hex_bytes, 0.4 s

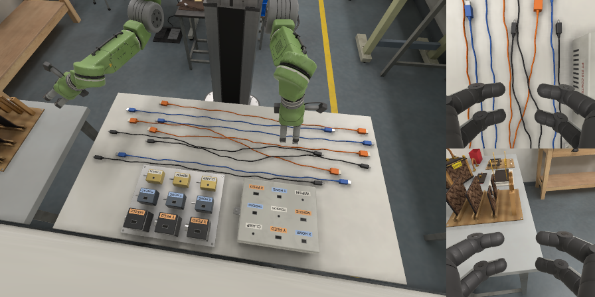R -636 591 556, -84 50 19, 23 1 97, 35, tips 18 -26 131, 18 26 131, -18 26 131, -18 -26 131. L 207 603 376, 20 98 -4, -22 1 -98, 36, tips 18 26 130, 18 -26 131, -18 -26 131, -18 26 131. Base. Camera 1580, -2 89 46, 100 3 0

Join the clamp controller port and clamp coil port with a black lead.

7B87FC7F180B81A7D4B7580080080080080080080080080080080080082B84881B8017F97F1B6E800800800800800800800800800800800800800800800
